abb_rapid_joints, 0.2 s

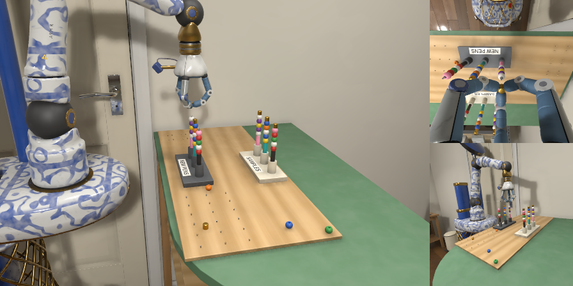R joints -72 6 -68 110 6 68 -58, 420 50 181, 0 -1 -100, 49 87 -1, 8, tips 0 -12 132, 11 6 132, -10 6 132. Torso joints 488. Base. Camera 275 -876 446, 21 90 -37, 97 -22 1
MoveAbsJ [-72.1,6.1,-67.7,110.2,5.6,67.5,-58.1], vmax, fine, tool0;
g_MoveTo 8.4;
Set_thumb [0.0,-12.1,131.9];
Set_index [11.1,6.3,131.8];
Set_middle [-10.4,5.5,132.1];
Set_torso [488.1];
Set_base [0.0,0.0,0.0];

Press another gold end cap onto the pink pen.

MoveAbsJ [-72.2,7.0,-68.6,110.5,6.6,66.9,-59.2], vmax, fine, tool0;
g_MoveTo 0.0;
Set_thumb [0.0,-10.5,131.0];
Set_index [7.5,3.9,129.2];
Set_middle [-7.3,3.8,130.2];
Set_base [0.0,-0.1,0.0];
